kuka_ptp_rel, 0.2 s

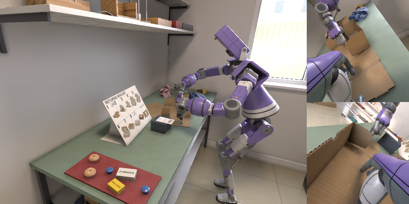R joints 99 34 -96 82 109 -46 -56, 502 -40 812, 1 1 -100, -1 100 1, 76, tips 15 -16 121, 15 106 123, 6 44 74, -10 40 66. L joints 60 56 -40 89 100 -69 -73, 473 246 830, 7 -8 -99, -10 99 -8, 31, tips 16 -15 107, 16 -78 108, 6 -44 75, -10 -40 66. Torso joints 423. Base. Camera 431 1452 1410, 20 -92 -34, -98 -22 2

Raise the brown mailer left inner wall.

R: GRIP(61.0)
L: PTP_REL {A1 -4.19, A2 1.67, A3 0.68, A4 3.49, A5 -3.70, A6 8.51, A7 3.70}
L: GRIP(30.6)
